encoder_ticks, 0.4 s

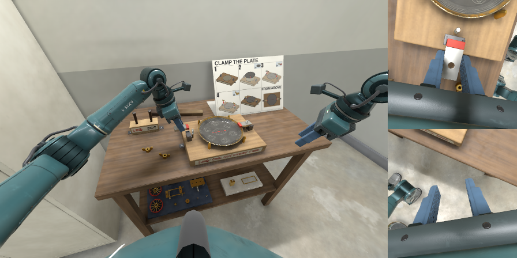R joints 54 75 -42 109 -89 86 -19, 442 -348 157, 23 24 -94, 76 -65 1, 40. L joints 65 18 -51 78 -111 95 -28, 552 51 117, 8 -33 -94, -97 -24 0, 25. Torso joints 304. Base. Head 0 41. Camera 114 0 481, 76 0 -66, 0 -100 0
2659,2904,1573,3292,1041,3031,1830,40,2793,2252,1468,2941,780,3130,1731,25,304,0,0,2048,2047,2514

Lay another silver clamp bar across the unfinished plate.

2659,2903,1573,3292,1041,3032,1831,40,2820,2168,1438,2854,758,3100,1738,0,304,0,0,2048,2046,2514
